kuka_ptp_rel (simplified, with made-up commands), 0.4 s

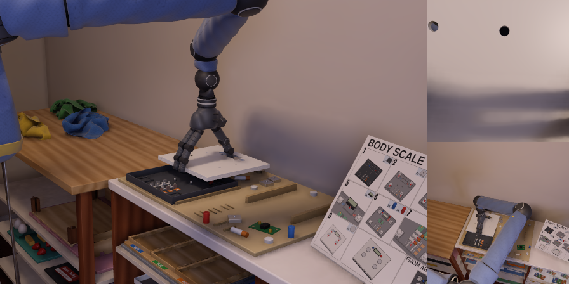R joints 98 20 -116 95 -66 5 -16, 776 -44 72, 0 0 -100, -100 0 0, 152, tips 0 -101 171, 15 101 172, -15 101 172. Torso joints 803. Base. Camera -240 -1405 588, 59 77 -26, 80 -61 2

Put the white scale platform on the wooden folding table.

PTP_REL {A1 -0.12, A2 -0.46, A3 0.20, A4 0.01, A5 -0.10, A6 -0.11, A7 0.48}
